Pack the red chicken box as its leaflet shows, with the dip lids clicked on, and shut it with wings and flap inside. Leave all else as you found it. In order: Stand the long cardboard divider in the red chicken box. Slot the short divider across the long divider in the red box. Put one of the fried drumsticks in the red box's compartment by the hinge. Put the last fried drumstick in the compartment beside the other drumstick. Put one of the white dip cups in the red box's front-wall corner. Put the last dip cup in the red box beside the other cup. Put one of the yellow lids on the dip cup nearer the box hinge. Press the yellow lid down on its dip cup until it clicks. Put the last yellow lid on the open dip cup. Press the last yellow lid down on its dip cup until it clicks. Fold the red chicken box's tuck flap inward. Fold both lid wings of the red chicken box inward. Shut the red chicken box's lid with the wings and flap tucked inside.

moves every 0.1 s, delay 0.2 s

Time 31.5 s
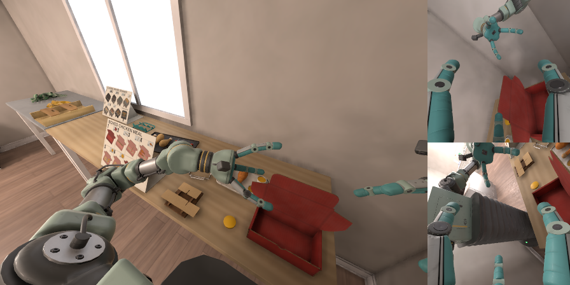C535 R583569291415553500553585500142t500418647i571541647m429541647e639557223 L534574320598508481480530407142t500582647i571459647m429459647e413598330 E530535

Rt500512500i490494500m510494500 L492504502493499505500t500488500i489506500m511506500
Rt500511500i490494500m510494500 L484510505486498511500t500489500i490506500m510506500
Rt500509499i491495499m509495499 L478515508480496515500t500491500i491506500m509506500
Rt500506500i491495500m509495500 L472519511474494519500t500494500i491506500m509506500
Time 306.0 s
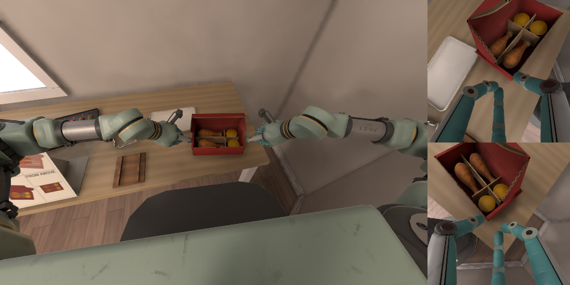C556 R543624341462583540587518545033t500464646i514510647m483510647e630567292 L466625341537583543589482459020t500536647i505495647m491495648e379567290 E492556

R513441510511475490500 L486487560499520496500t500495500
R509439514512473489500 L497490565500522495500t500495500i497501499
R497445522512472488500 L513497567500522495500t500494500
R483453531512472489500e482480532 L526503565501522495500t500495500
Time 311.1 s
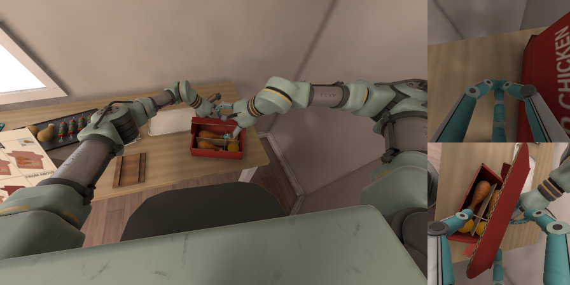C556 R513610349456582536513466593101t500442647i550529647m447527647e608560317 L505640382564576511546473415000t500508647i506497647m493497648e433578315 E492556

R469480500m502503500
R469483499
R473489496m501502500
R477495494
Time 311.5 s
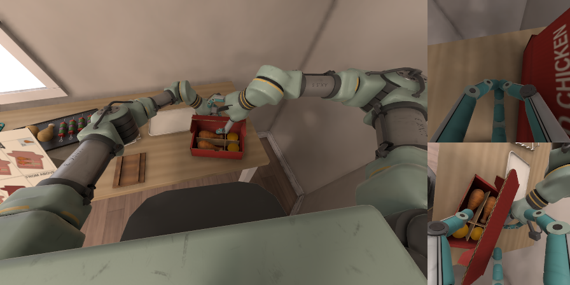C556 R505603350456582536513466593100t500442647i550529647m449527647e601556322 L505640382564576511546473415000t500508647i506497647m493497648e433578315 E492556

R482499493m500501500
R487501494
R492500496
R496500497
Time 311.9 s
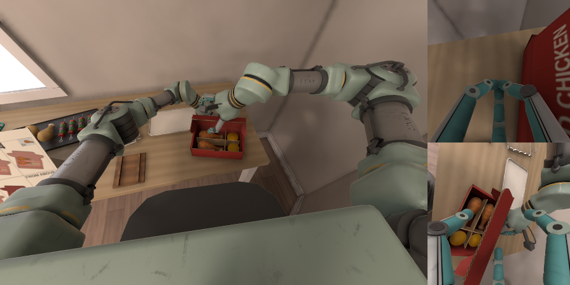C556 R498602349456582536514466593100t500442647i550529647m450529647e594555326 L505640382564576511546473415000t500508647i506497647m493497648e433578315 E492556

hold
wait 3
R499500497
R499501496 Li496504497
R499502494
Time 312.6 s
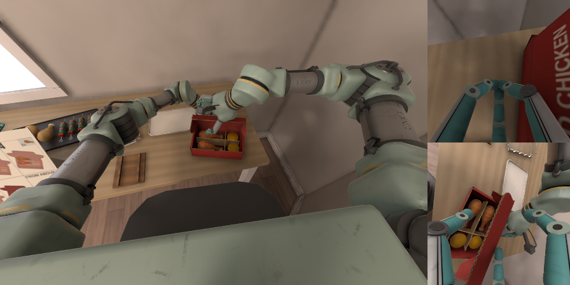C556 R496602348456582536513466593100t500442647i550529647m450529647e592555327 L505640382564576511546473415000t500508647i506497647m493497648e433578315 E492556

R499503493
R499503492
R499504492m499498500
R499503492m499497500
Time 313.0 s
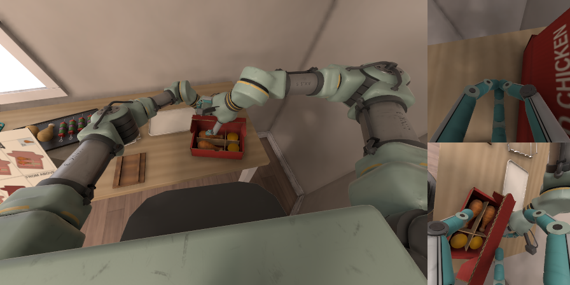C556 R496603347456582537513466593101t500442647i550529647m450531647e592556327 L505640382564576511546473415000t500508647i506497647m493497648e433578315 E492556

R499503491m498496500
R499503491m498495500
R499503491
R499504491m498494500
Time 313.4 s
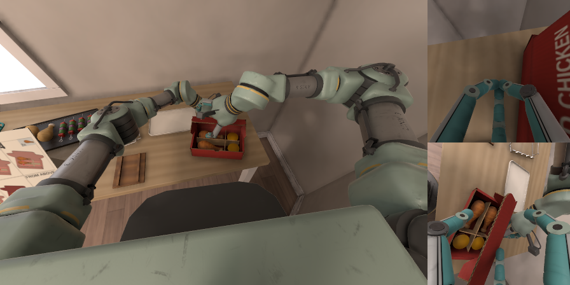C556 R496604345456582537513465593101t500442647i550529647m451532647e592556327 L505640382564576511546473415000t500508647i506497647m493497648e433578315 E492556

R499504491 Lt500497498
R499505490m498492500
R499506490
R498507490 Lt500496498
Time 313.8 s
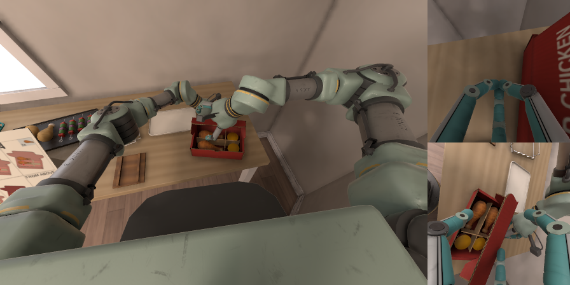C556 R496605343456582537513464593101t500442647i550529647m451534646e591557327 L505640382564576511546473415000t500508647i506497647m493497648e433578315 E492556

R498507490m496487501
R498505491m497489501
R499504492
R499504493m498496500
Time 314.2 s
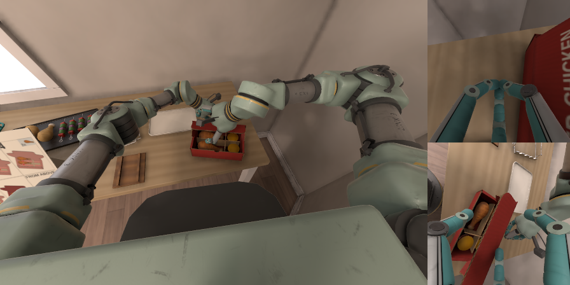C556 R496607341456582537513465593100t500442647i550529647m450528646e591558327 L505640382564576511546473415000t500509647i506497647m493497647e433578315 E492556

R499504493
R499504493m498498500
R499504492m498499500
R499503493m498500500
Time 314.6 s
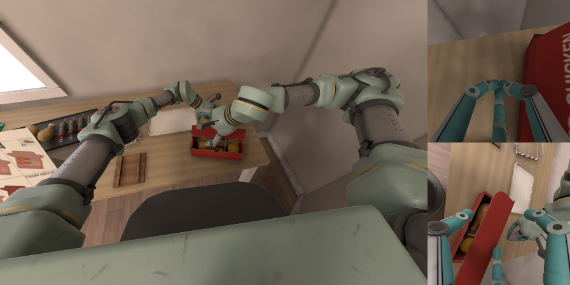C556 R496608339456582537513465593099t500442647i550529647m450524647e590559327 L505640382564576511546473415000t500509647i506497647m493497647e433578315 E492556

Rm498500500
Rm498501500
hold
hold
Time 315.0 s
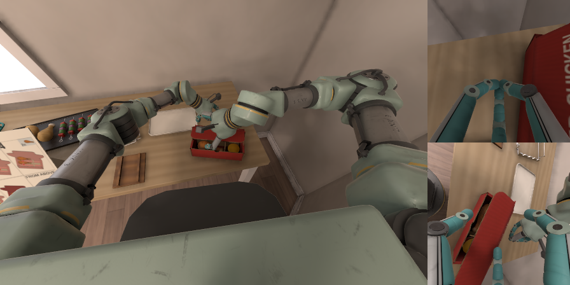C556 R496610337456582537513465593099t500442647i550529647m450526647e590560327 L505640382564576511546473415000t500509647i506497647m493497647e433578315 E492556

Rm497500500
Rm497501500
R499501498
R499503496
R499506493m497501500
R498509490m497501500
R498511490m496500499
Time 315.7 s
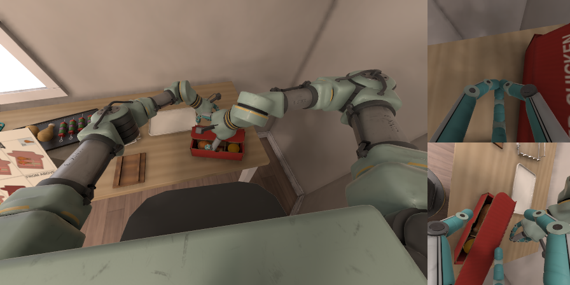C556 R496610336456582537513466593100t500442647i550529647m450529647e590560328 L505640382564576511546473415000t500509647i506497647m493497647e433578315 E492556

R498511490
R498509492
R499506494
R499503496
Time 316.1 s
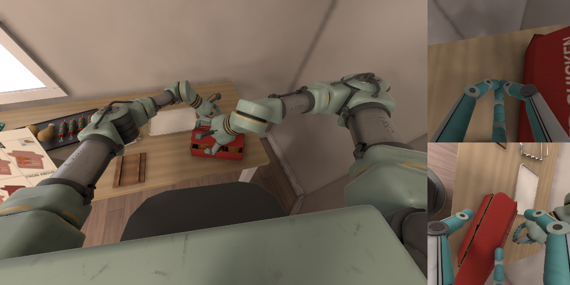C556 R495613334456582537513465593100t500442647i550529647m451529646e589562328 L505640382564576511546473415000t500509647i506497647m493497647e433578315 E492556

hold
hold
Rm496500501
hold
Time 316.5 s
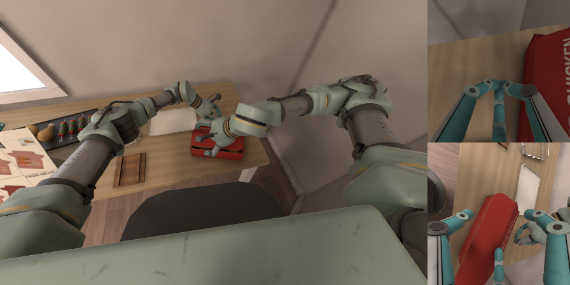C556 R495614333456582537513465593100t500442647i550529647m450529646e588563328 L505640382564576511546473415000t500509647i506497647m493497647e433578315 E492556

Rm495499501
L498496497500501499500
L495491495500502498500
L491484492499504497500
L487476488499506495500
L484471483499507494500
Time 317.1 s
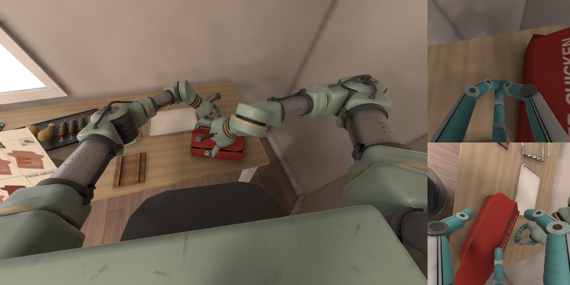C556 R495614333456582537513465593100t500442647i550529647m450529647e588564328 L504640381565575511545473415000t500509647i506497647m493497647e432578315 E492556

Rm495501500 L482470479499507493500
L482472475499507493500
L483475471499506494500
L483478469499505495500
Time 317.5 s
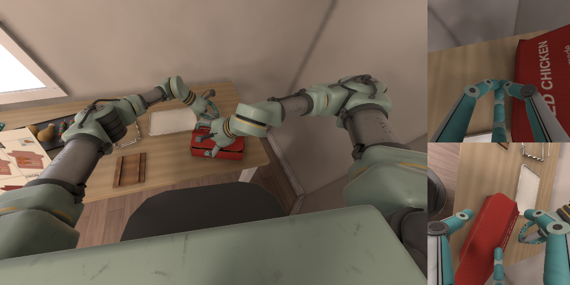C556 R495614333456582537513465593100t500442647i550529647m450528647e588564328 L500632377570572505538470413000t500509647i506497647m493497647e424576314 E492556

Rm496501499 L484480468499505496500
L484481468499504496500
L485483468499504496500
L488487470499503496500
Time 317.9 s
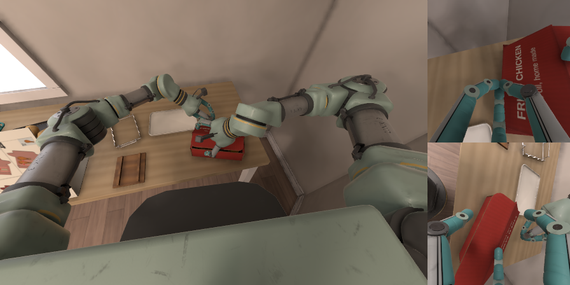C556 R495614333456582537513466593100t500442647i550529647m450529647e588564328 L495625368574567501531467411000t500509647i506497647m493497647e411575310 E492556

L491495473m504503497
L495501477
L497506481
L499507485500501500500
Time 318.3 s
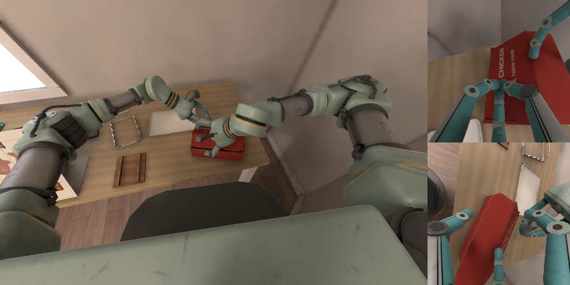C556 R495614333456582537513466593100t500442647i550529647m449529646e589564328 L491620359577564497526465410000t500509647i506497647m493497647e402575305 E492556

L499507489i496503497m505503497
L500505493
L500503496
L500502497
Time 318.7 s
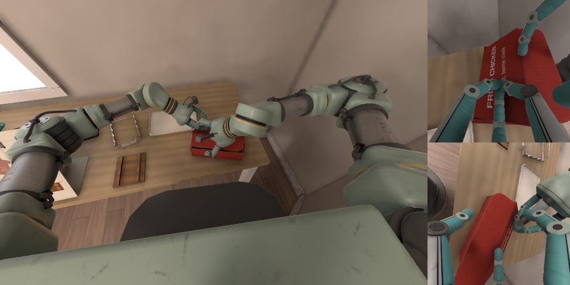C556 R495614333456582537513466593100t500442647i550529647m449529646e589564328 L490623353577564497525465410000t500509647i506497647m493497647e398576303 E492556

hold
Rm497502501 Lm504503497
hold
hold
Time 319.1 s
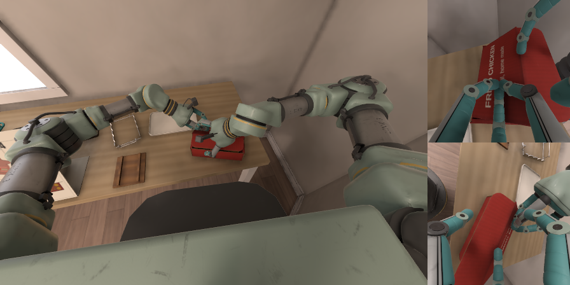C556 R495615333456582537513466593101t500442647i550529647m449528646e589564328 L490624353577564497525465410000t500508647i507497647m494497647e398577302 E492556

R501495500m498503500
R503490501
R507485504
R512484507m502500500 Li496503497
R519487513 Lm503503497
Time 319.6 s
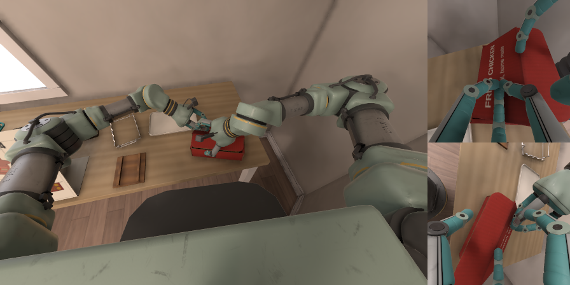C556 R496614333456582537514466593102t500442647i550529647m447530647e589563328 L490624353577564497525465410000t500508647i507497647m494497647e398577302 E492556

R525492518m502499500
R527498519 Lm503503498
R526502517 Lt500497498
R521508512
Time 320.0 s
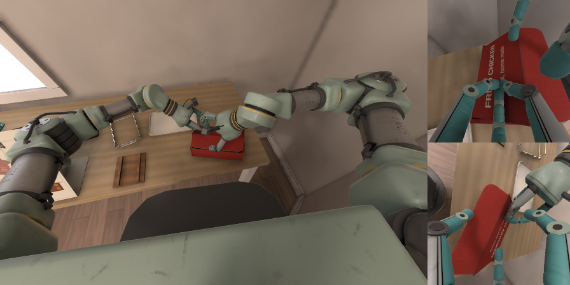C556 R501610337456582536513466593101t500442647i550529647m449530647e596560325 L490624353577564497525465410000t500508647i507497646m494497646e398577302 E492556

R516512507
R510515503
R505516501
R502516501
